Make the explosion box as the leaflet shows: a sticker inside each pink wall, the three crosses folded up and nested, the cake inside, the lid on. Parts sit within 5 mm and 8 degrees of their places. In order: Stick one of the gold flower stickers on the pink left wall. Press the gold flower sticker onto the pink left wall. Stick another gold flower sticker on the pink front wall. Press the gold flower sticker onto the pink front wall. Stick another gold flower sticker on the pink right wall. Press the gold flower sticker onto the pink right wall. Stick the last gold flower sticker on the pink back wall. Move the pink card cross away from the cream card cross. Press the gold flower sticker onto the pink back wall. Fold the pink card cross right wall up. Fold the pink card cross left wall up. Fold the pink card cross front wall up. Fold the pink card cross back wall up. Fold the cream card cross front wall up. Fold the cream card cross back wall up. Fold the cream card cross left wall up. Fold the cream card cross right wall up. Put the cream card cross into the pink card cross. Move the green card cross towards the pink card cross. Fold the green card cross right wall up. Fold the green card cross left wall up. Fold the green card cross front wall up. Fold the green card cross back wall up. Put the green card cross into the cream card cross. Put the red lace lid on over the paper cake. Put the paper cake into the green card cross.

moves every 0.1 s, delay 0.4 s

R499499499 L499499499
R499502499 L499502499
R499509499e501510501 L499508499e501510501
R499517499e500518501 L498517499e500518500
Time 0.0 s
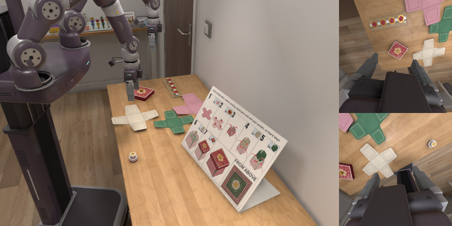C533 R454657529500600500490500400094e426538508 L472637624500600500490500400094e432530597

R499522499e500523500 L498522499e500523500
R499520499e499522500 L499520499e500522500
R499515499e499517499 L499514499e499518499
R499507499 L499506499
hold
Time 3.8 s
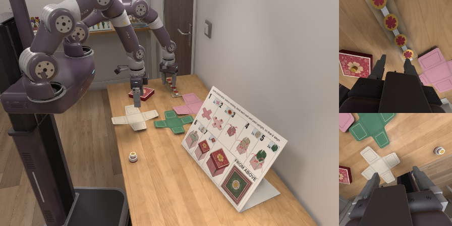C533 R461667533501600500498500400094e436548511 L493692624500600500591500459052e458580603

B549496558
B539496546
B527497532
B513498516
hold
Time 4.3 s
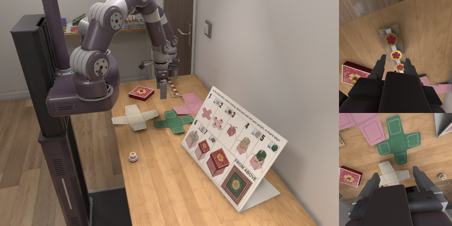C533 R486668553500600500522500402094e466548524 L494693648500600500598500482052e464580619

hold
hold
hold
hold
hold
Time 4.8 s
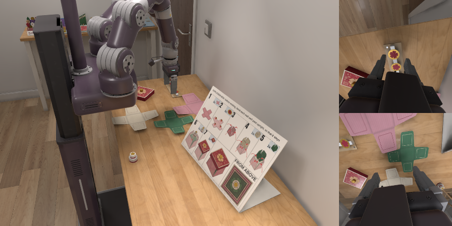C533 R494668562500600500532500405094e476548532 L493693658500600500600500492052e466579626

hold
hold
L498510499
L497522501500501500500
L497526501
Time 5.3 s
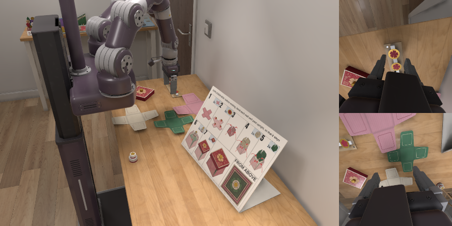C533 R494668562500600500532500405094e477548532 L493693658500600500600500492052e466580626

L499522500501501499500
L499513499
hold
hold
L499498499500500500500
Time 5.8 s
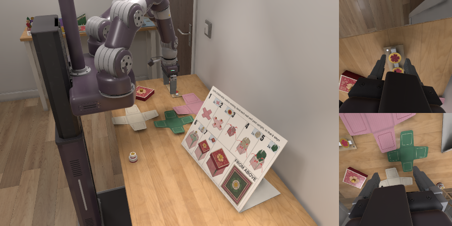C533 R494668562500600500532500405094e477548532 L492700659500600499600500491052e466587627

L500499499
L500499499
L500499499500500500483
hold
R500499497 L499497498
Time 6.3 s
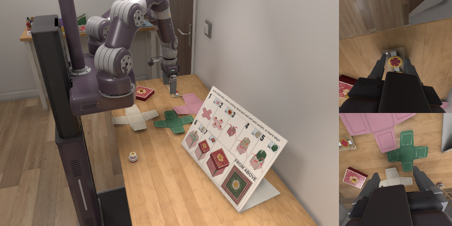C533 R494668562500600500532500405094e477548532 L492704659500600500600500491052e466590627

R503499490 L501487497500501500500
R506500480 L503478493500504500500
R509500466 L512478477500513500500
R512499458 L521486460500523500500
R511499461 L529493448500530500500
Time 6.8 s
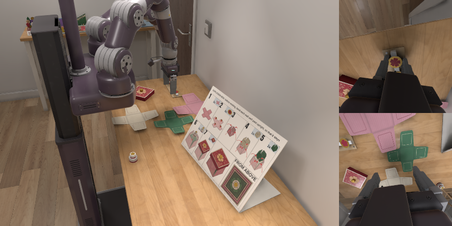C533 R494668561500600500532500405094e477548532 L492703658500600500600500491037e466589627

R508499472 L532497443500533500500
R504499485499500500500 L532498441500535500500
L532498441499535500500
L532498440499535500500
L531499442499533500500
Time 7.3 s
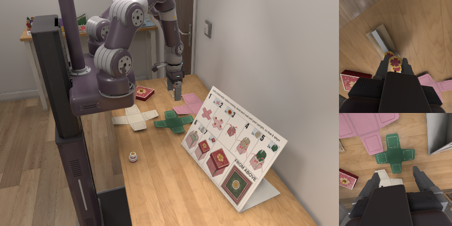C533 R499668545500600501532501405094e482545524 L502696642500600500590500457037e472580619

L526499452499528500500
L518499465499520500500
L510499481500511499500
hold
hold
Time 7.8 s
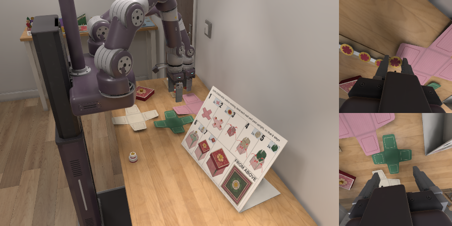C533 R500667543500600500532500405094e483545522 L519695612500600500550500413037e484579599

L499499499499500500500
hold
L500499499
hold
hold
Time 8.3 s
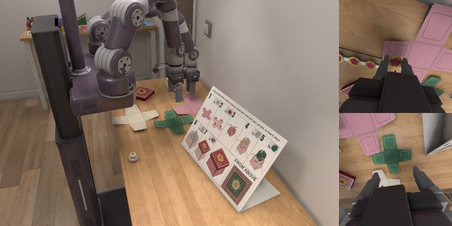C533 R500667543500600500532500405094e483545522 L522695606500600500537500407037e487580593

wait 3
R499499498
hold
R499499499
hold
hold
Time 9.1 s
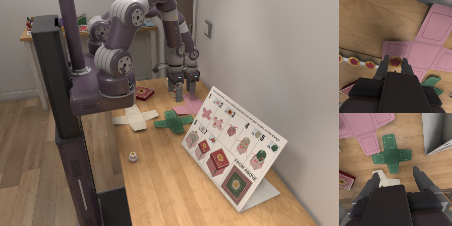C533 R500667543500600500532500405094e483545522 L523695606500600500537500407037e487580593

L501511500
L502523500501500500500
L501528499
L500522499
L499513499
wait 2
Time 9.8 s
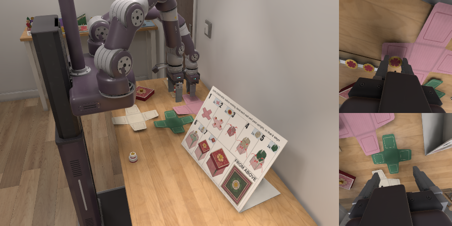C533 R500667542500600500532500405094e483545522 L523700606500600500537500407037e488584593

hold
L500499500500499500515
hold
L499499499500500500500
L499499499
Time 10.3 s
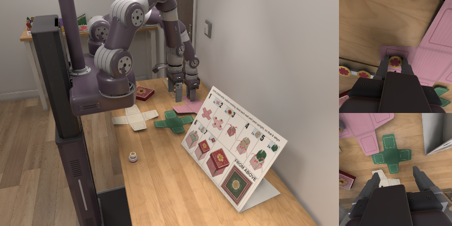C533 R500667542500600500532500405094e483545522 L523707606500600500537500407037e489590593

L499498499
L499492500
L498487503
L493489514
L489496523
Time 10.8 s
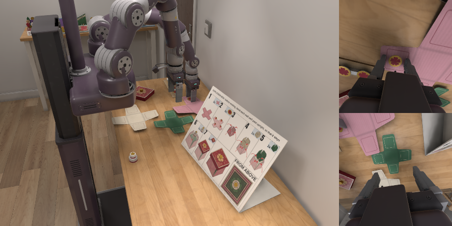C533 R500667542500600500532500405094e483545522 L523707606500600500538500407052e489590593

L491504518
L496509507
L499511500
L500509499
L499505498
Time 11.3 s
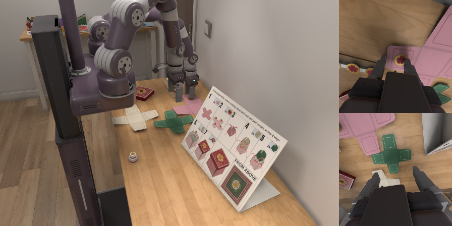C533 R500667542500600500532500405094e483545522 L521703611500600500538500407052e487587597

hold
hold
hold
L499491499
L497478501501497500500
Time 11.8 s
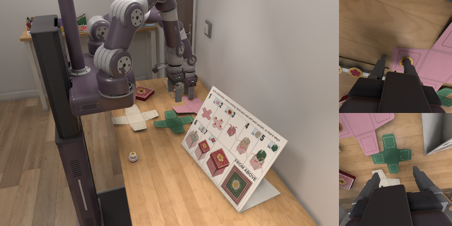C533 R500667542500600500532500405094e483545522 L520706613500600500538500407052e487590598

L491472508501486500500
L481476515501474500500
L473483523500463500500
L469490527500456501500
L467493529500453501500
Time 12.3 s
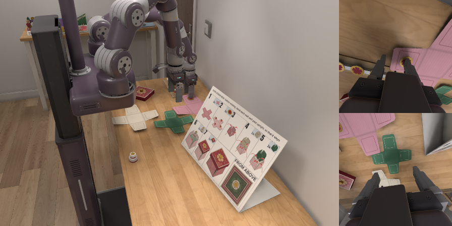C533 R500668543500600500532500405094e483545522 L520703613500600500539500408052e486586598

L468494528500455501500
L474494523500463500500
L481495516500473500500
L490496508501485500500
L496498502501494501500
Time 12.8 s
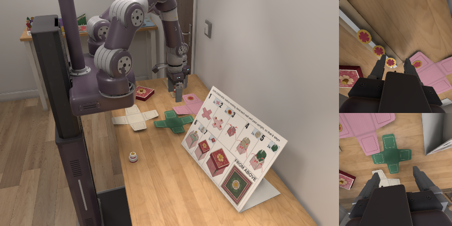C533 R500667543500600500532500405094e483545522 L507695625500600500587500451052e479577607

hold
hold
L499499499
hold
hold
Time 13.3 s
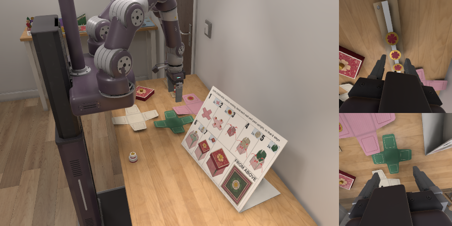C533 R500667543500600500532500405094e483545522 L499693633500600500600500491052e474574612

hold
L499509498
L499520498500500499500
L499524498
L499520499
L499512499
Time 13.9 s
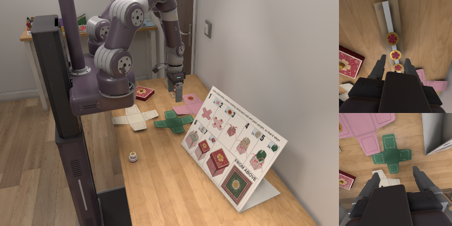C533 R500667543500600500532500405094e483545522 L499693633500600500600501491052e474574612

hold
hold
hold
L500499499500500500483
hold
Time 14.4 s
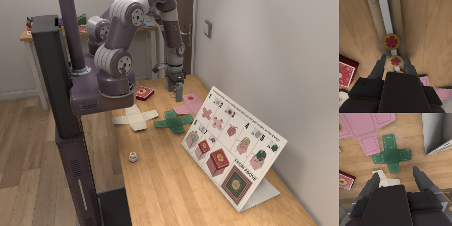C533 R500667543500600500532500405094e483545522 L499704633500600500600500491052e475583614

hold
hold
R499499497 L498497499
R502499490 L499488497500501500500
R505499481 L501478493500504500500
R509500467 L504479476500513500500
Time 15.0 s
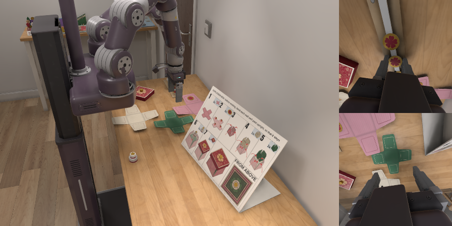C533 R500667543500600500532500405094e483545522 L499703633500600500600500491037e476583614

R512500457 L508486457500522500500
R511500461 L510493443500529500500
R509499472 L512496437500533500500
R504499485 L511499435499535500500
L512499435499535500500
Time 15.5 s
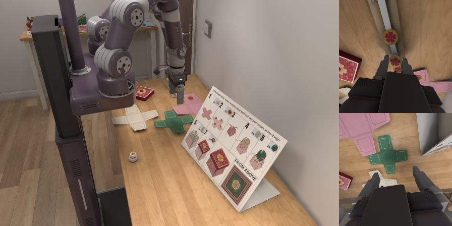C533 R502667536500600500532500405094e485544518 L499697629501600500598499483037e476577611

L512499435499535500500
L511498437499534500500
L509499448499528500500
L507499463499520500500
L504500480499511500500
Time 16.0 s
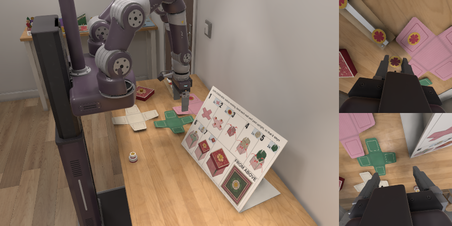C533 R506667523500600500532500405094e489542511 L506695598500600500573500432037e483573590

L501500492
L499500498500501500500
hold
hold
L500499500
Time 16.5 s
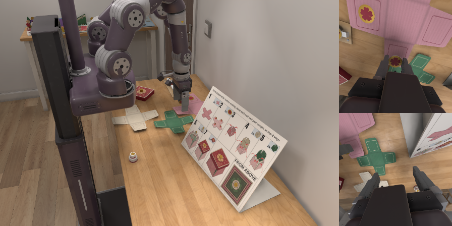C533 R506667523500600500532500405094e489543511 L510695575500600500538500408037e486573573

hold
hold
hold
hold
hold
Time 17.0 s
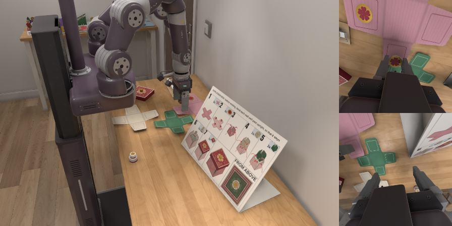C533 R506667523500600500532500405094e489543511 L511695575500600500538500407037e487573572

L498499500
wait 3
L499512499
L499524499
L499528499
L499522499500501499500
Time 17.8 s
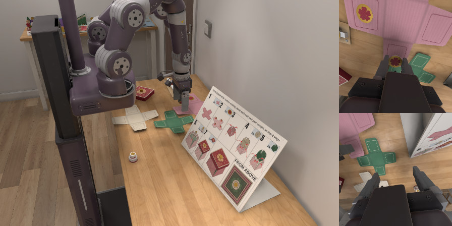C533 R506667523500600500532500405094e489543511 L510695575500600500538500407037e486573572

L499513499
hold
hold
hold
L499499500500500500515
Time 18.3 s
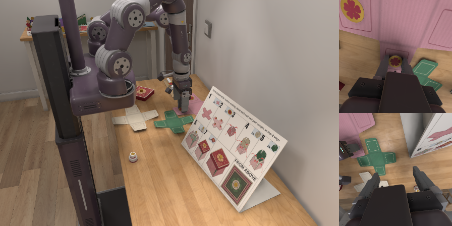C533 R506667523500600500532500405094e489543511 L510706574500600500537500407037e489582572

hold
hold
hold
L499498500
L499492501
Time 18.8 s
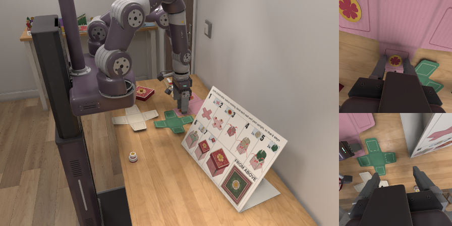C533 R506667523500600500532500405094e489543511 L510707574500600500537500407052e489583572

L498487503
L493490514
L489497523
L491504519
L496509508
L499511501
